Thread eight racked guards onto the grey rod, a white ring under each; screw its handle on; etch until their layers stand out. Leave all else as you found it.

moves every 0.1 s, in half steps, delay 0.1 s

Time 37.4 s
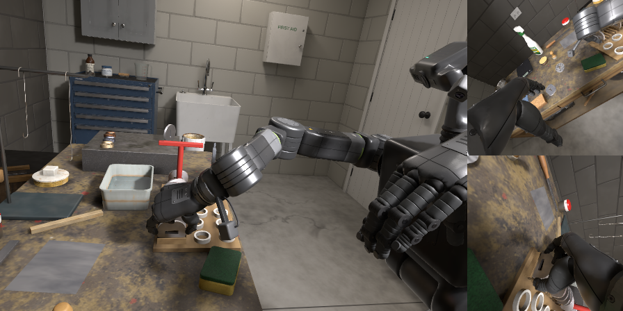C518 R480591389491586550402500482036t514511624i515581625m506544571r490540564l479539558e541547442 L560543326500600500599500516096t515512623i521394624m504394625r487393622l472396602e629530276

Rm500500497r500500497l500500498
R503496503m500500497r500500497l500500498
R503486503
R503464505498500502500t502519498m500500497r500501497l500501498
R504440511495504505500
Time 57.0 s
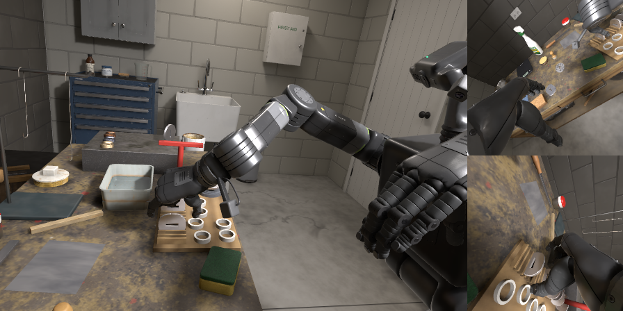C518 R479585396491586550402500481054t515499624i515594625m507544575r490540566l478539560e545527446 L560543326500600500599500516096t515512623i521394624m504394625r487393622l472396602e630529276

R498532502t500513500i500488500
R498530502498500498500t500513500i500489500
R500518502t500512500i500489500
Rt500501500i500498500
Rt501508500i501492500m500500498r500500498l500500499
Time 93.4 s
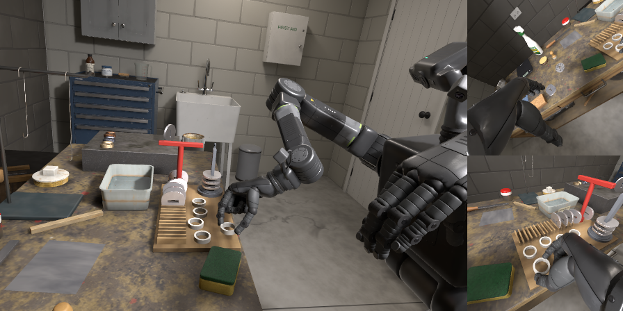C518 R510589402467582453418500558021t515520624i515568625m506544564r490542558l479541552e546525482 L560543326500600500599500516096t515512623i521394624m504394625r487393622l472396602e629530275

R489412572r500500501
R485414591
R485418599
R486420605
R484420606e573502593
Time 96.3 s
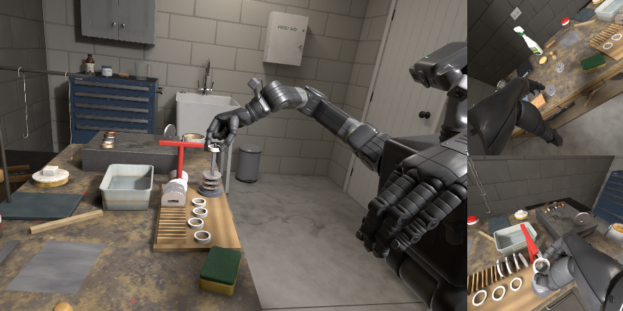C518 R496562458467582453418500558021t515520625i515568626m506544566r490542559l478541553e578531530 L560543326500600500599500516096t515512623i521394624m504394625r487393622l472396602e630530275

R500570502t501504499i500495499m500500501r500500501
R500578500e497522507
R502566500e497516503
R502540500e498508502
R502516500
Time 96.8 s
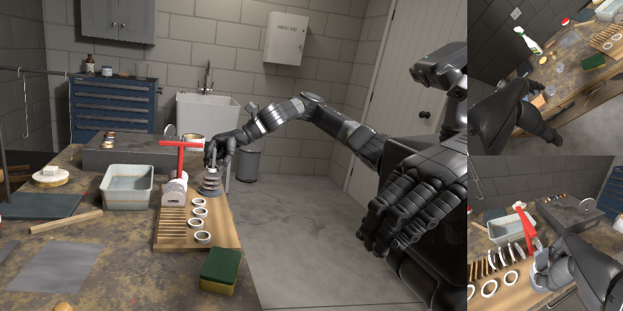C518 R496579458467582453418500558021t516520624i515568626m506544567r490542559l478541554e577536531 L560543326500600500599500516096t515512623i521394624m504394625r487393622l472396602e630530275

R502504500
hold
hold
hold
R502498502500502500500t500502500i500497500
R502498502500504500500t500501500i500500501
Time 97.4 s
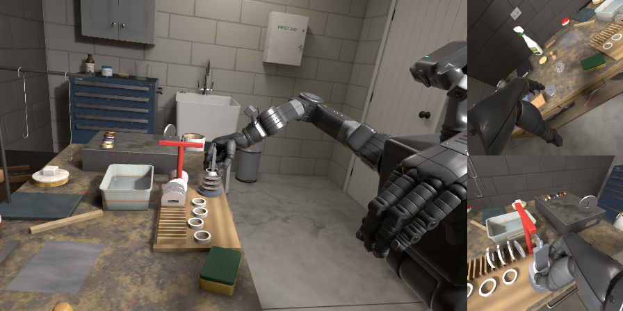C518 R496580458467582453418500558021t516520624i515568626m506544567r490542559l478541554e577537531 L560543326500600500599500516096t515512623i521394624m504394625r487393622l472396602e630530275

R502498500500506502500t500499500i500501500
R502498500500506502500t500498500i500501499
R502500500500506500500t500497500i500502499
R502500500500506500500t500497500i500503500
R502500500500506500500t500492500i500511500m500500502r500500502l500500502
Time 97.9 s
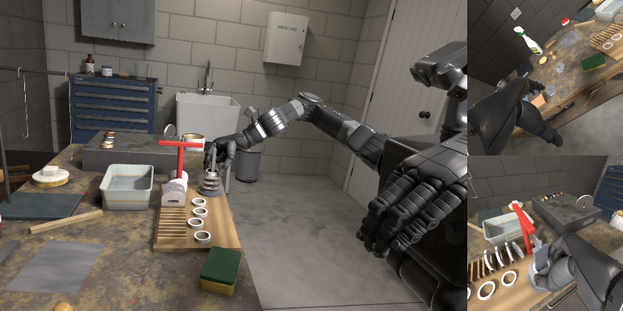C518 R496580458465582455421500562025t516518624i515571626m506544567r490542559l478541554e576536530 L560543326500600500599500516096t515512623i521394624m504394625r487393622l472396602e630530275

R504498501500506500500t499487500i500515500m500501503r500500503l500500503
R510494510t499483500i500518499m500500505
R520488518t500486500i501514500m500499505r500500502
R536480523504498499500t500493500m500499504r500500502l500500502
R550476516510492498500t500499500
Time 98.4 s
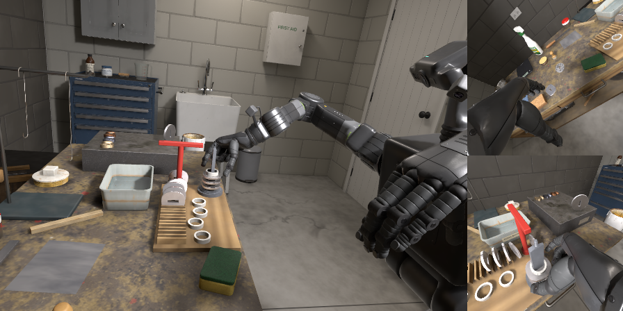C518 R498580459463582456423500564052t515501624i515591625m506544572r490542562l478541556e577537531 L560543326500600500599500516096t515512623i521394624m504394625r487393622l472396602e630530275

R560478483521484493500r500500502
R562484446531478491500r500499501l500499501e476456473
R552492409541472489500r500499501e437426436
R537500396546470488500r500499501l501498501e420416413
R504504407548468486500l501499501e419424401
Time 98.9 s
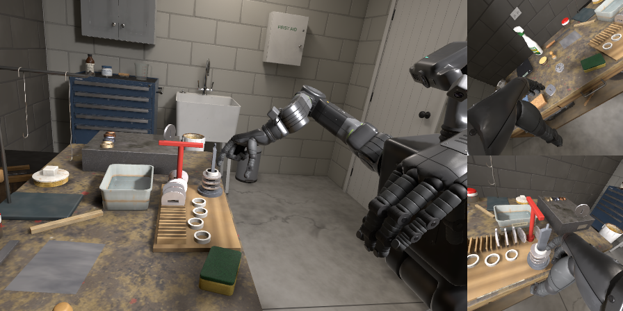C518 R511576454472591468415493553054t515499624i515594626m506543574r490541565l478540559e576531528 L560543326500600500599500516096t515512623i521394624m504394625r487393622l472396602e630530275

R472508426548466486500
R438510448548466486500
R418514461548466487500
R409514468546466488500
R407512467546466488500
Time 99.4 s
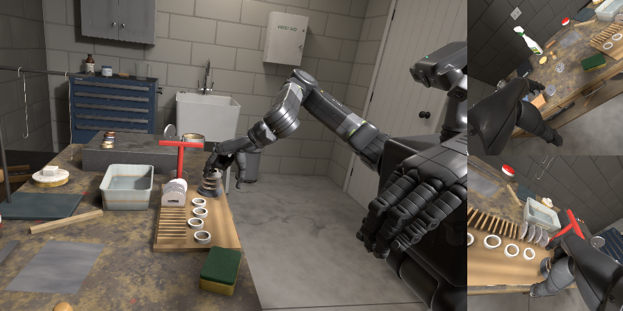C518 R502579437488599506403487519054t515499624i515594626m506543574r490540566l479539559e560518505 L560543326500600500599500516096t515512623i521394624m504394625r487393622l472396602e630530275

R408502461546466488500
R406494455548466487500
R414490451545468490500e463500387
R424492453539472492500
R445506465527480494500
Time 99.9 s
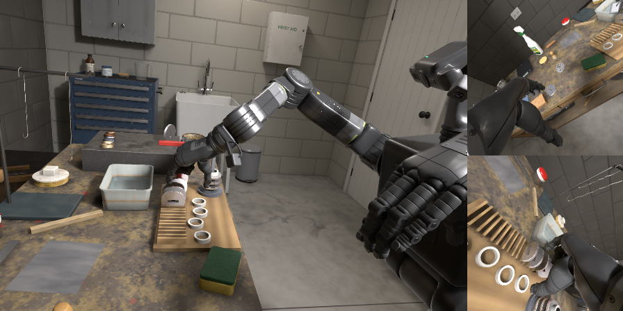C518 R480580427492591541401496488054t515499624i515594626m506543574r490540566l479539559e549517480 L560543326500600500599500516096t515512623i521394624m504394625r487393622l472396602e630530275

R465522479516488497500
R482528494506494501500
R494522501
R501512504500500502500
hold
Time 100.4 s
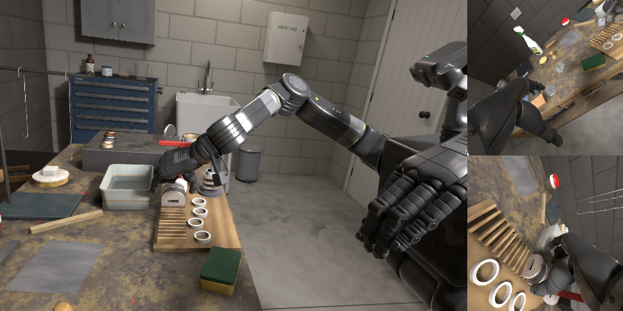C518 R474584423490586549402500481054t515499624i515594626m506543574r490540566l479539559e545521468 L560543326500600500599500516096t515512623i521394624m504394625r487393622l472396602e630529275

hold
hold
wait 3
R501496506
hold
hold
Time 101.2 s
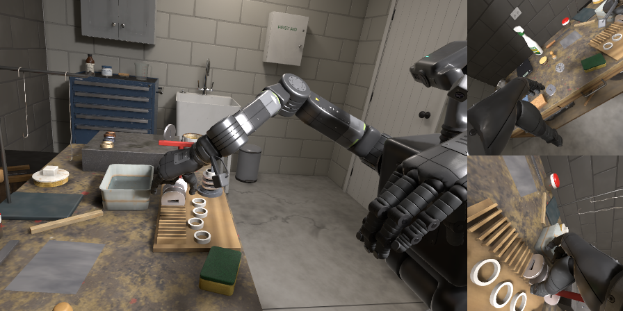C518 R474585423490586550402500481054t515499624i515594626m506543574r490540566l479539559e545522468 L560543326500600500599500516096t515512623i521394624m504394625r487393622l472396602e630530275

hold
R502512502t500502500i499499500
R503526503t500508500i499493500
R503538503500500498500t500512500i500489500
R501532504498502498500t500511500i500490500
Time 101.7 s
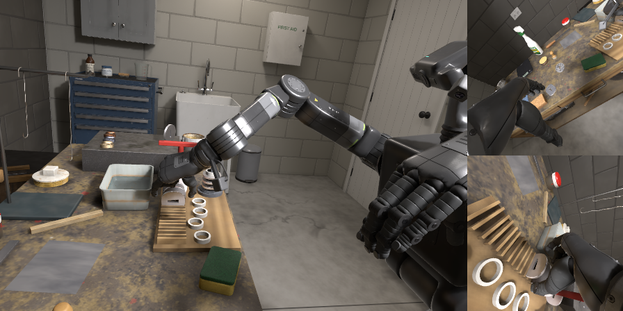C518 R474587423490586550402500481051t515502624i515592626m506543574r490540566l479539559e545523468 L560543326500600500599500516096t515512623i521394624m504394625r487393622l472396602e630529275

R502520502t500511500i500490500
R502508502t500498500i500489500
Rt501502500i501498500
Rt501509499i501493499m500500498r500500498l500500498
Rt501519498i501489498m500500497r500500497
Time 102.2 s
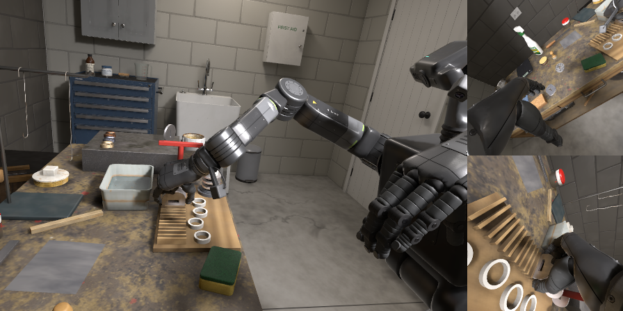C518 R474592423491587549402500481038t515509625i515581626m506543574r490540566l479539559e544525468 L560543326500600500599500516096t515512623i521394624m504394625r487393622l472396602e630529275

Rt501519498i501486498m500500497l501500497
Rt502520498i502482498m500500497r500500497
Rm500500497r500500497l501501497
Rm500500497
R500496502m500500497r500500497l500500498
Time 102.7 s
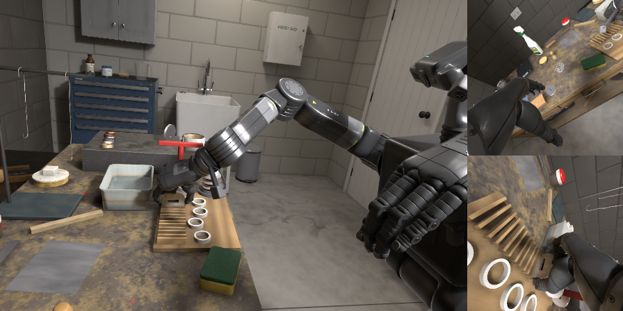C518 R474592423491587549402500482036t515511624i515581625m506544569r490540561l479540555e544525468 L560543326500600500599500516096t515512623i521394624m504394625r487393622l472396602e630530275

R500490502m500500497l500500498
R502482502m500500497r500501497l500500498
R503460503498500502500
R506440507497504503500m500501498l500501498
R511426514490510508500m500501498r499501499
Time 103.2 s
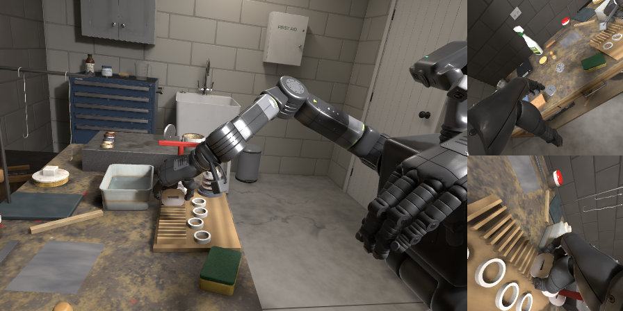C518 R474587423490587549402500482035t515512625i515581626m506544565r491541557l479540552e544523469 L560543326500600500599500516096t515512623i521394624m504394625r487393622l472396602e630530275

R517426521481516514500
R522434528472524520500
R526446535464530524500r500501499l500501500
R528452537463534526500
R531454538463534528500
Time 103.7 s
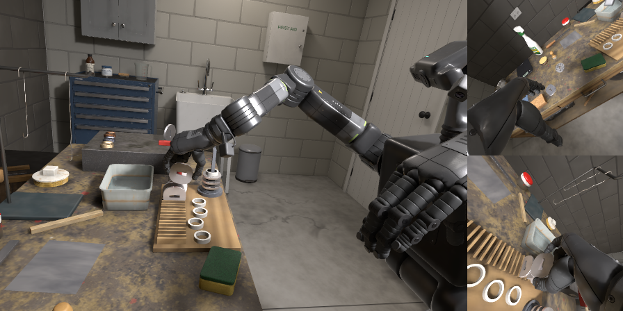C518 R478572428485594532401484501036t515512625i515581626m506545563r490542556l478541551e549516479 L560543326500600500599500516096t515512623i521394624m504394625r487393622l472396602e630530275

R532454536463534528500
R533456538461534527500
R531456538461534527500
R531458538461534527500e531490547
R532458536461534527500
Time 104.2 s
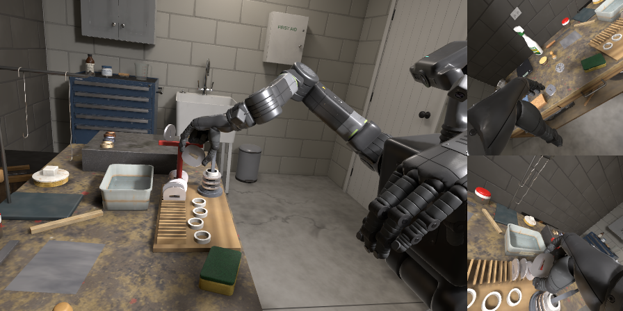C518 R484562436468595507412468536036t515512625i515581626m506545563r490543556l478542551e556513493 L560543326500600500599500516096t515512623i521394624m504394625r487393622l472396602e630530275

R532458534463532526500
R530464536463534528500
R530474536461534529500
R529488539461534529500
R527496539461534527500
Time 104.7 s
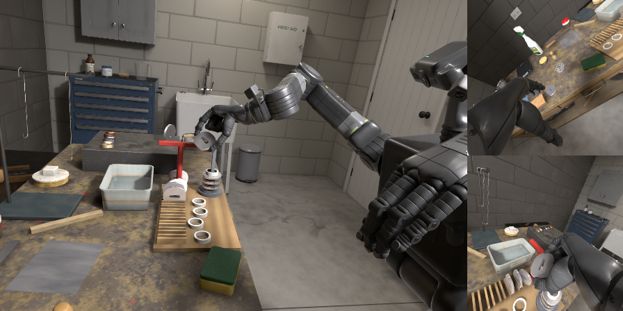C518 R491554444447584489435468568036t515512625i515581626m506545563r490543556l478542551e562513504 L560543326500600500599500516096t515512623i521394624m504394625r487393622l472396602e630530275

R525504540461534527500
R525506538461534527500
R525508538463534526500
R524508536463534526500
R521512532465532526500
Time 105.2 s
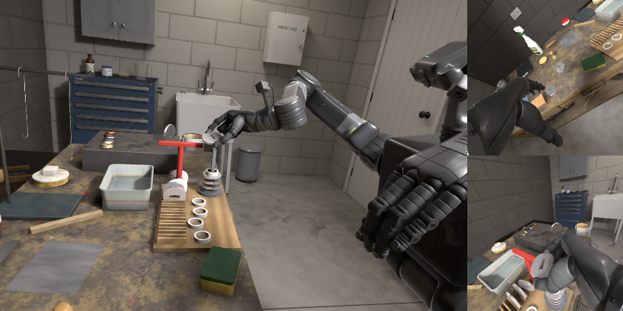C518 R495555452428567482460481590036t515512625i515581626m506545563r490543556l478542551e564518511 L560543326500600500599500516096t515512623i521394624m504394625r487393622l472396602e630530275

R518514525470526523500
R512514516479518517500
R508510509486512509500
hold
R502500502498504500500
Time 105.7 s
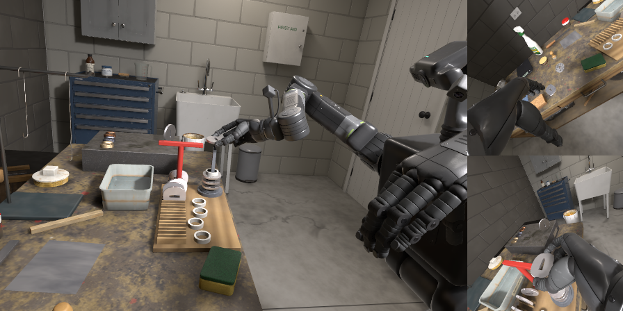C518 R497558457415551484481498598036t515512625i515581626m506545563r490543556l478542551e563523513 L560543326500600500599500516096t515512623i521394624m504394625r487393622l472396602e630530275

hold
hold
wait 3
R504496499
hold
hold
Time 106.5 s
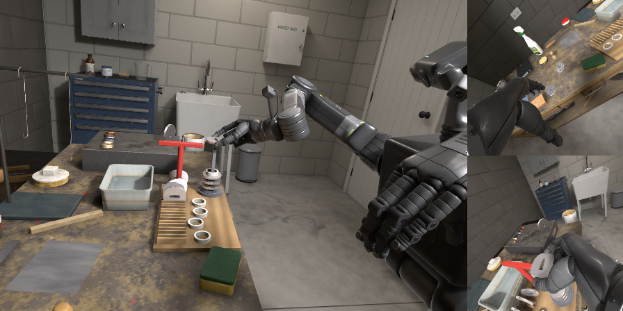C518 R497558457415551485482498598036t515512625i515581626m506545563r490543556l478542551e562523512 L560543326500600500599500516096t515512623i521394624m504394625r487393622l472396602e630530275

R502498500
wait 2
R500500500
R500504500500502500500
R500514500e494500493
R502522500e492504490
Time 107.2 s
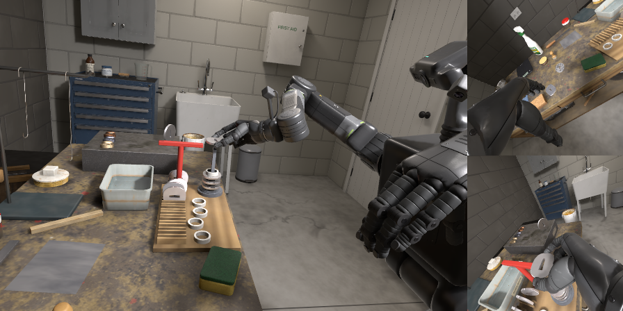C518 R497558457415551486483498598036t515512625i515581626m506545563r490543556l478542551e561523512 L560543326500600500599500516096t515512623i521394624m504394625r487393622l472396602e630530275

R500522500e495502495
R500518502e495506497
R502512502
hold
R504502499
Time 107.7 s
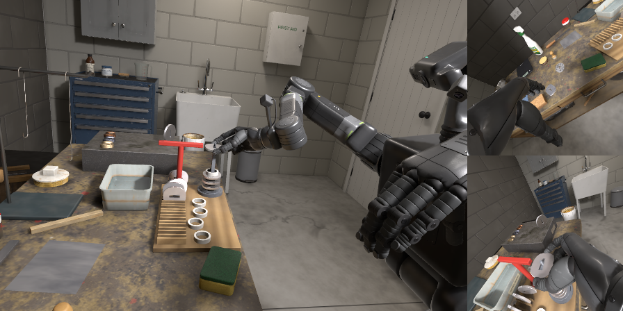C518 R497563457415551486483498598036t515512625i515581626m506545563r490543556l478542551e560524510 L560543326500600500599500516096t515512623i521394624m504394625r487393622l472396602e630530275

hold
R502502500
R502504502
hold
R502500502
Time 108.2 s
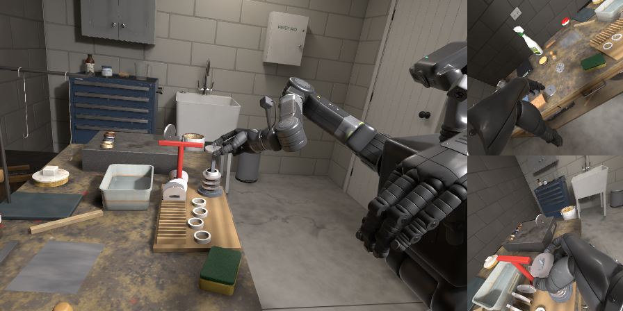C518 R497565457415551486483498599036t515512625i515581626m506545563r490543556l478542551e560525510 L560543326500600500599500516096t515512623i521394624m504394625r487393622l472396602e630530275

hold
hold
R502514502
R502534502
R502560502
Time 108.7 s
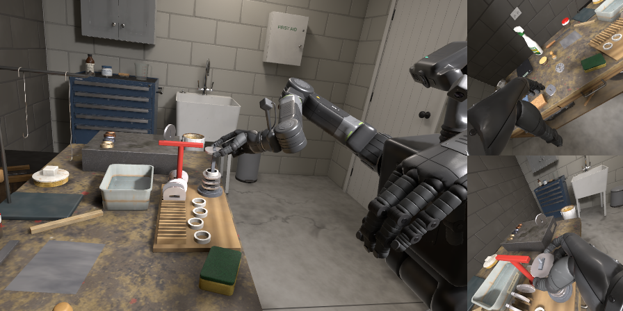C518 R497566457415551486483498598036t515512625i515581626m506545563r490543556l478542551e559525510 L560543326500600500599500516096t515512623i521394624m504394625r487393622l472396602e630530275

R502570500
R502560502
R502538502
R502516502
hold
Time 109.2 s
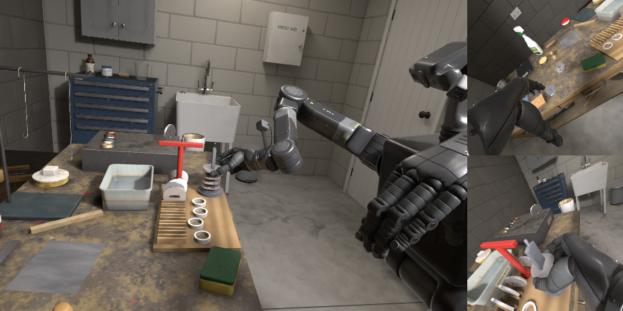C518 R497580457415551486483498599036t515512625i515581626m506545563r490543556l478542551e555532509 L560543326500600500599500516096t515512623i521394624m504394625r487393622l472396602e630530275

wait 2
Rt500510499i500491499
Rt501500500i500499500
Rt500499500i500501500
Rt500498500i500501500
Rt500498500i500502500
Rt500498500i500503500
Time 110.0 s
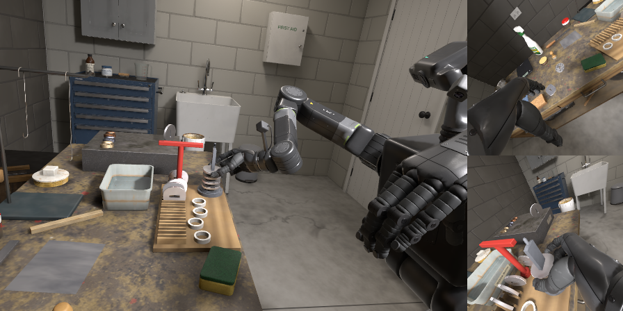C518 R497580457415551486483498598039t515510625i515583626m506545563r490543556l478542551e555532508 L560543326500600500599500516096t515512623i521394624m504394625r487393622l472396602e630530275

Rt500494500i500507500m500499504r500499502l501498502
Rm500500506r500498506l501497503
Rm500500506l500498505
Ri500501500m500500506
R504498501m500499505r500500502l500499503
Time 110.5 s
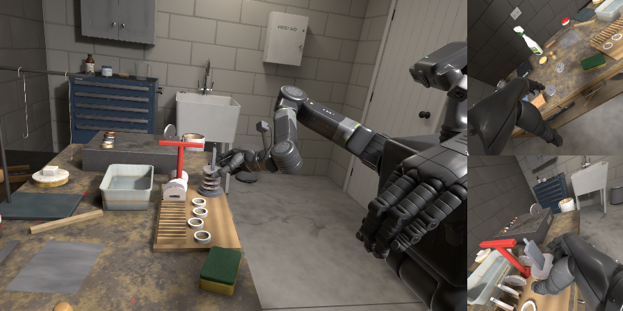C518 R497580457415551486483498598049t515504625i515590626m506544569r490541562l478539555e555532508 L560543326500600500599500516096t515512623i521394624m504394625r487393622l472396602e630530275

R506498501r500500502l501500502
R516494501498502500500m500500502r500500502
R531488503r500500502l501500502
R544482497499504494500r500500502l500500502e505480497
R553476482499508486500e498458474
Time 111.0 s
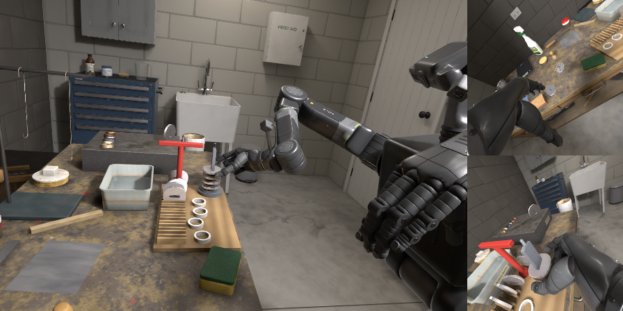C518 R500579457415551486484499599049t515503625i515590626m506543574r490541564l479539558e556532509 L560543326500600500599500516096t515512623i521394624m504394625r487393622l472396602e630530275

R544474458499514476500e487434439
R528474432499520467500e477424405
R507486410501522465500e473424375
R489498394499520467500e470446363
R477510382498518472500e466478362
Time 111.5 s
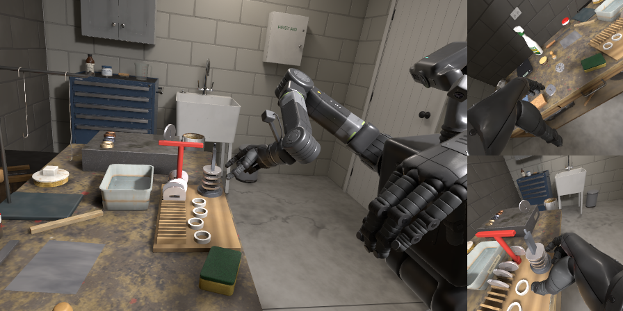C518 R508575444427568497497501600049t515503625i515590626m506544574r490541566l479539559e553518493 L560543326500600500599500516096t515512623i521394624m504394625r487393622l472396602e630530275

R469520378496514474500e463512365
R467524374497512476500
R465526375497512478500
R465526379498512480500
R467528386498510482500e489564375 Le500502500
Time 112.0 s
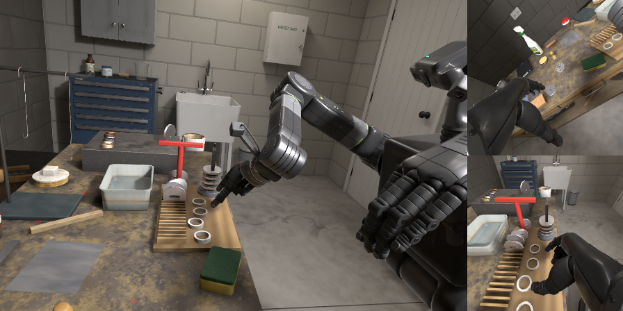C518 R502581413443582505510501599049t515503625i515590626m506544574r490541566l479539559e546520459 L560543326500600500599500516096t515512623i521394624m504394625r487393622l472396602e630529275

R474532407499508486500e493578399
R480538435498506490500e494576426
R487536466499504496500e495564458
R494528489e496540482
R500516500e495526497
